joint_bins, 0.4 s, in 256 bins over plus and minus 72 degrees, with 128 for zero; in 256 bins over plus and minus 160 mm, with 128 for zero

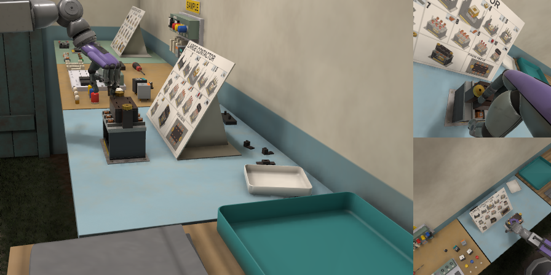R joints -37 93 65 -24 -70 47, 584 332 157, -7 0 -100, 99 -12 -7, 17, tips 15 19 122, 17 66 122, 6 36 87, -8 31 78, -18 33 70. Torso joints 683. Base. Camera 958 -907 479, -6 94 -34, 100 8 5

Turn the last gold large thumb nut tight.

132 128 120 132 133 117 66 128 128 128 127 132 128 128 128 128 128 128 128 128 128 128 128 128 128 128
